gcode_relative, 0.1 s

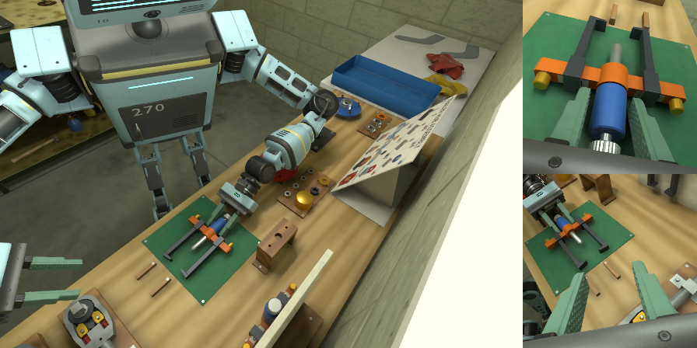R 581 -267 194, 9 81 -57, 99 -11 0, 45. L 482 29 17, 38 -80 -46, -91 -42 -2, 40. Base. Camera 871 -70 701, -57 33 -75, 43 90 7

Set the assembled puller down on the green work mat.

T2 G91 G1 X-1.1 Y1.7 Z1.9
